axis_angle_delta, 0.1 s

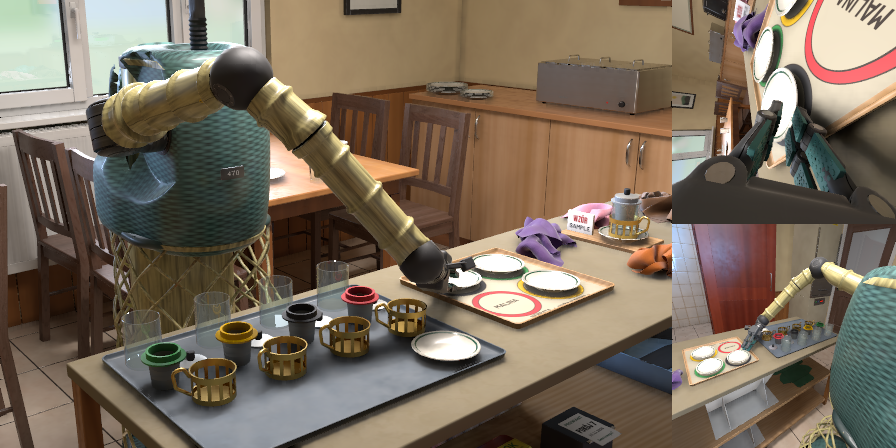R 656 275 42, -50 73 -47, 27 -39 -88, 16. Base. Camera 1912 -858 669, -79 54 -29, 56 83 -1

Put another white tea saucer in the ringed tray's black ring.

position: 1.4 -1.7 3.6; rotation: -0.81 -0.02 -0.58 0.9
base: 0.0 0.0 0.0
